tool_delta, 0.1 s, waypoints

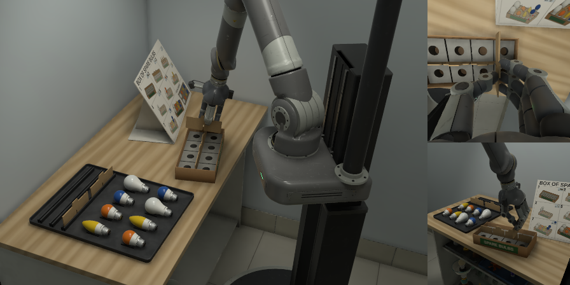R 8 1019 1676, -16 97 16, 17 -13 98, 0, tips 0 -12 175, 30 8 178, 0 9 178, -30 9 178. Base. Camera 1160, 1 56 83, 100 -3 0

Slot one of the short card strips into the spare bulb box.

R492496521500498499500t500518491i500491496m500490496r500492497 B500500500
